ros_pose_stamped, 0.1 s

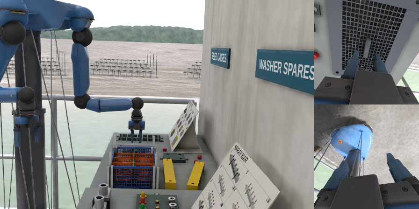R 165 -216 995, 0 0 -100, 0 -100 0, 94. L 351 383 903, 0 0 -100, -81 -58 0, 36. Base. Camera 1493 -1158 1459, -54 83 -17, 83 55 4
right_pose: {position: {x: 0.1647, y: -0.2157, z: 0.9949}, orientation: {x: -1.000, y: 0.000, z: 0.000, w: 0.000}}
right_gripper: {position: 0.0940}
left_pose: {position: {x: 0.3510, y: 0.3830, z: 0.9025}, orientation: {x: -0.889, y: 0.458, z: 0.000, w: 0.000}}
left_gripper: {position: 0.0365}
base: {forward: 0.0000, left: 0.0000, turn_left: 0.000}

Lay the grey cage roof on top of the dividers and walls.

right_pose: {position: {x: 0.1649, y: -0.2154, z: 0.9949}, orientation: {x: -1.000, y: 0.000, z: 0.000, w: 0.000}}
left_pose: {position: {x: 0.3514, y: 0.3839, z: 0.8623}, orientation: {x: -0.889, y: 0.458, z: 0.000, w: 0.001}}
base: {forward: -0.0001, left: -0.0001, turn_left: 0.000}
